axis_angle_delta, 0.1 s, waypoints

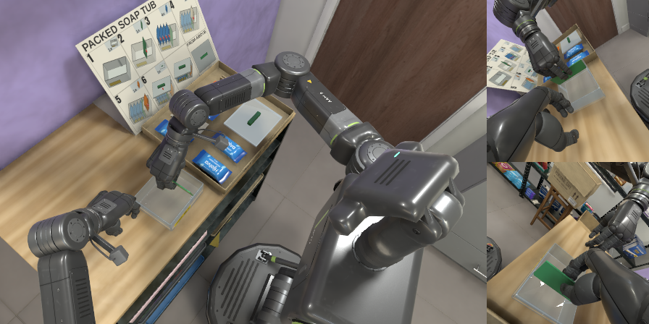R 457 -52 932, 2 -4 -100, 8 100 -4, 0, tips 15 40 124, 24 53 125, 7 52 125, -10 43 56, -22 42 51. L 496 99 948, 0 0 -100, 1 100 0, 31, tips 15 -24 124, 24 -70 126, 6 -70 126, -10 -41 66, -22 -39 59. Base. Camera 232 237 1733, 9 -47 -88, -90 -42 13

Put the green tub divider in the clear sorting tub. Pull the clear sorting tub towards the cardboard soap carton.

right position: 0.0 0.1 0.2; rotation: -0.98 0.08 -0.16 1.6; gripper: 0.0; thumb: 0.1 1.4 -0.5; index: -0.1 -0.5 -0.2; middle: -0.1 -0.8 -0.4; ring: 0.0 -0.1 0.0; little: 0.1 -0.1 0.1
left position: 0.0 -0.1 0.0; rotation: 0.30 0.20 0.93 0.7; gripper: 3.1; thumb: 0.0 0.1 0.0; index: 0.0 0.1 0.0; middle: 0.1 0.0 0.0; little: 0.0 0.0 0.0
base: 0.0 0.0 0.0
